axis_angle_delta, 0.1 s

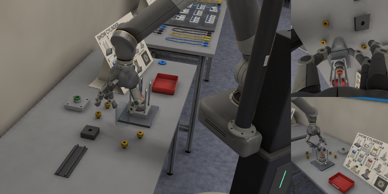R 308 400 125, 3 1 -100, 87 50 3, 50, tips 0 -38 176, 30 94 177, 0 35 178, -30 95 176. Base. Camera -653 909 824, 72 -46 -51, -51 -86 6

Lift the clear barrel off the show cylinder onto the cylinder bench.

position: 0.0 -0.1 -1.2; rotation: 0.68 -0.13 -0.72 0.7; gripper: 3.5; thumb: 0.0 1.5 -0.4; index: 0.0 0.0 0.0; middle: 0.0 -2.3 -0.6; ring: 0.0 0.0 0.0
base: 0.0 0.0 0.0
